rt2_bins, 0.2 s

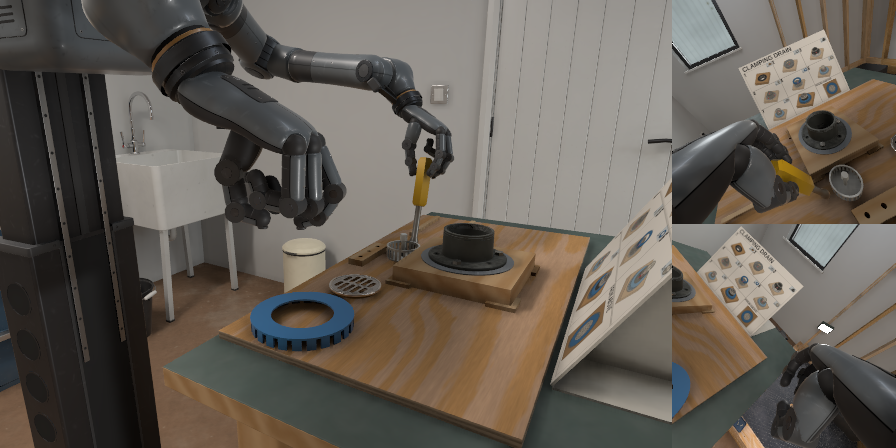R 481 -204 204, 1 0 -100, 99 16 1, 9, tips 17 29 107, 25 64 109, 6 44 75, -13 40 67. L 454 385 171, -3 -26 -97, -99 10 0, 22, tips 17 -26 124, 25 -65 124, 6 -66 125, -14 -43 56. Base. Camera 690 -535 319, -41 87 -27, 91 42 0

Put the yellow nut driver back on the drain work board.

0 128 128 128 128 128 128 231 128 128 128 128 128 128 128 128 128 128 128 128 131 153 119 102 130 127 235 128 128 128 128 128 128 128 128 128 128 128 128 128 128 128
